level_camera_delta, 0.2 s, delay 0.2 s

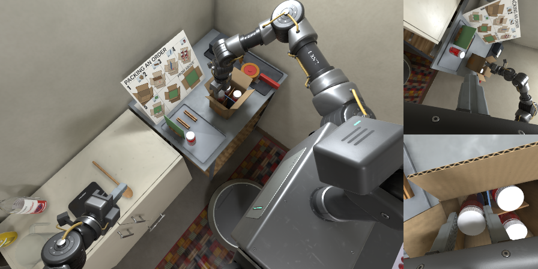R 71 901 574, 0 100 0, 66 0 75, 41. L -254 618 67, 23 64 73, 19 -77 61, 0. Base. Camera 1036, -2 93 36, 100 2 0

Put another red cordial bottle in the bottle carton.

R501528500500500500494 L500500500 B500500500
